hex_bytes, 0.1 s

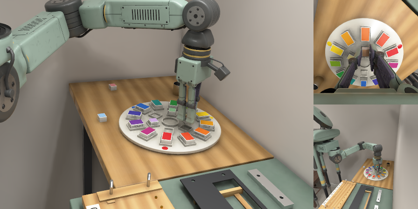R 114 376 754, 1 100 -1, -58 0 -81, 19. Camera 438, 4 43 90, 100 -8 0

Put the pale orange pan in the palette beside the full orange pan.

7F48008197FE80580FE27
